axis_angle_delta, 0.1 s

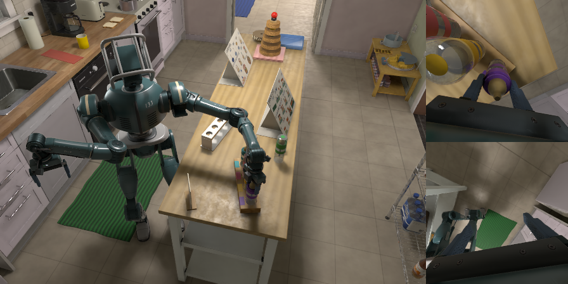R 348 -396 254, 0 -1 -100, 16 -99 1, 110. L 535 451 136, 0 0 -100, 97 24 0, 54. Base. Camera 1414 14 1297, -71 20 -67, 27 96 0

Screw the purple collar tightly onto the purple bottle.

right position: 0.1 0.1 0.0; rotation: -0.66 0.75 -0.01 0.1
left position: 0.0 0.1 -1.0; rotation: 0.00 0.00 -1.00 26.0; gripper: 4.4
base: 0.0 0.0 0.0
